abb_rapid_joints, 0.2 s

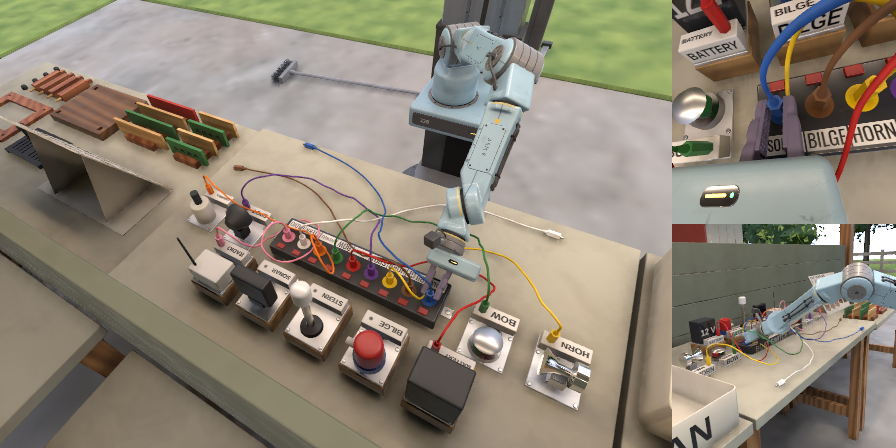R joints -35 66 -32 67 -139 8 -10, 844 224 58, 89 -2 -45, -2 -100 1, 15. Torso joints 452. Camera 1246 317 768, -51 -38 -77, -51 86 -9
MoveAbsJ [-35.4,66.1,-31.8,66.9,-138.7,8.1,-9.9], vmax, fine, tool0;
g_MoveTo 15.1;
Set_torso [452.3];

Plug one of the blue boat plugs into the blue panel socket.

MoveAbsJ [-35.7,65.9,-32.1,67.1,-138.4,7.4,-9.9], vmax, fine, tool0;
g_MoveTo 0.0;
